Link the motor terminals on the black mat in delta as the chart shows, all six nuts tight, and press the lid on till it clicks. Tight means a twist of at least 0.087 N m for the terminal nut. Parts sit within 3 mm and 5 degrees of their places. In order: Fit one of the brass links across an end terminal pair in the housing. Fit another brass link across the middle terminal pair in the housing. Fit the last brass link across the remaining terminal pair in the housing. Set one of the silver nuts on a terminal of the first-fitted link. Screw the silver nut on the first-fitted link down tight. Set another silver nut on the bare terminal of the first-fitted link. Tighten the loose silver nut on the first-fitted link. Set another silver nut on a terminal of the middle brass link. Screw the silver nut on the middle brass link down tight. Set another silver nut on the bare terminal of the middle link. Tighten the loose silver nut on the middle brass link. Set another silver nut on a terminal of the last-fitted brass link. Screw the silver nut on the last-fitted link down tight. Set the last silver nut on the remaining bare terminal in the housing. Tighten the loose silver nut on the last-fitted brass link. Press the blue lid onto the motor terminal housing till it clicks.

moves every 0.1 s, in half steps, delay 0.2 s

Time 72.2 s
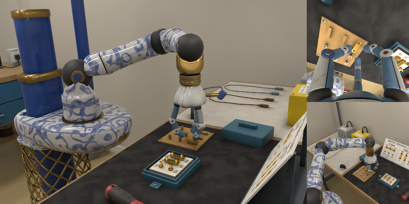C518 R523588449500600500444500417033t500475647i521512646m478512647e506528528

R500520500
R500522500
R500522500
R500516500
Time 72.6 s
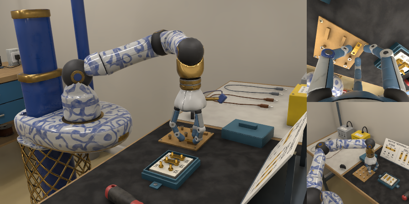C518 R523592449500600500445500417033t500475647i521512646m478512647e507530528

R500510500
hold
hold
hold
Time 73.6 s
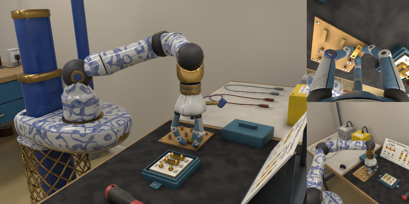C518 R523594449500600500445500417023t500481647i517510646m483510647e507530528

Rt500501499i496497500m500500499
Ri495496500
Rt500503498i499499499m501499499
Rt500507498i496497498m506496498
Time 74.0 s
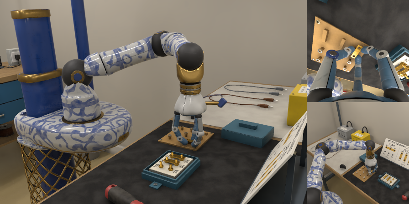C518 R523594449500600500445500417019t500482647i513508647m485510646e507530528

Rt500508497i496497497m508495497
Rt500507498i495496497m506495498
Rm503496499
Ri497496498m501496499
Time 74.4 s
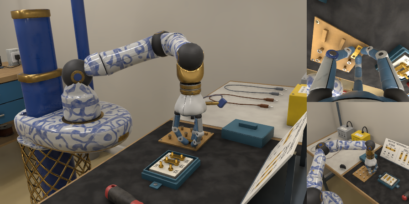C518 R523594449500600500445500417014t500483647i512509646m489509645e507531528

hold
Ri497496498m503496498
hold
R498500500e502508502
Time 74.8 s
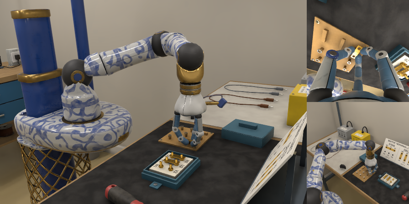C518 R523594449500600500444500417014t500483647i511509646m489508646e507530528

R498496500
R498484498
R498470496
R490460482
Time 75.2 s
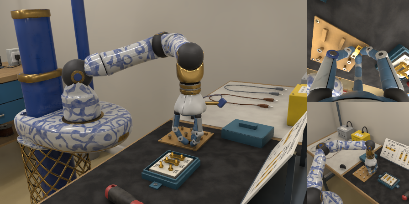C518 R522593448500600500445500417014t500483647i511508646m489508646e507531528

R480454462
R469458440e499482444
R459474422e501492426
R453490410e499496416
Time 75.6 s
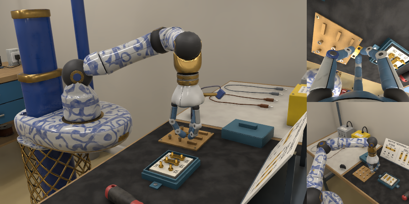C518 R520585443500600500445500417014t500483647i511508646m489508646e506527525

R451498403e495498410
R451500405e489500410
R453500408e485504412
R457500418e483504422
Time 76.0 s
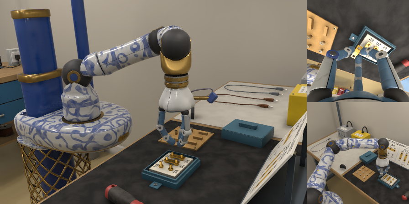C518 R509583422500600501445500417014t500483647i511508646m489508646e505526503

R467504438e485504442
R480506462
R492510482
R498510496
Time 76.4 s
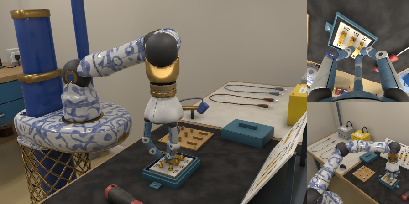C518 R502584408500600501445500417014t500483647i511508646m489508646e502526489

hold
R500500500
hold
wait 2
R500502502
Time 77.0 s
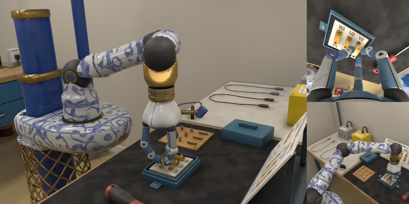C518 R502585408500600500445500417014t500483647i511508646m489508646e502527489

R500504502
R500508502
R500510502
R500508500
R500506500
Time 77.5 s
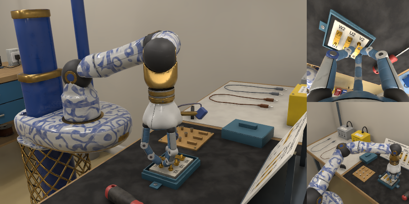C518 R502586408500600500445500417014t500483647i511508646m489508646e502527489

hold
hold
hold
R500500500
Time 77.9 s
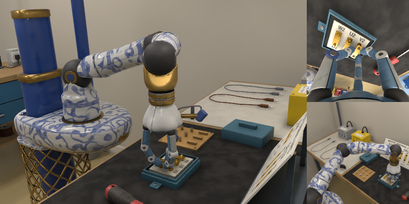C518 R502587408500600500445500417014t500483647i511508646m489508646e502528489

R500502500
R500504500
R500506500
R500508500
R500508500
R500506500
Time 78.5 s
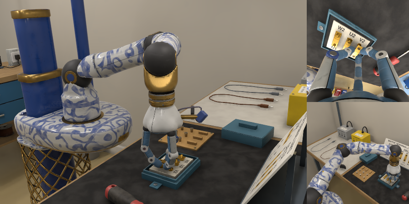C518 R502588408500600500445500417014t500483647i511508646m489508646e502528490

R500504500
hold
hold
hold
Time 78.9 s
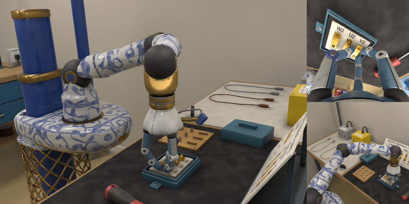C518 R502589408500600500445500417014t500483647i511509646m489508646e503529489

Rt500505497i498497498m502497498
Rt500501499i502499500m498499500
Rt500496499i507502501m493502501
Rt500495500i508503501m492503501
Rt500495500i508503501m492503501
Rt500495500i505501500m496501500
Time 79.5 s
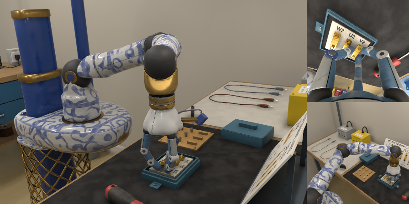C518 R502590408500600500445500417022t500481646i516510646m484510646e503529489

Rt500494501i502500500
hold
Rt500494502
Rt500494502
Rt500493502
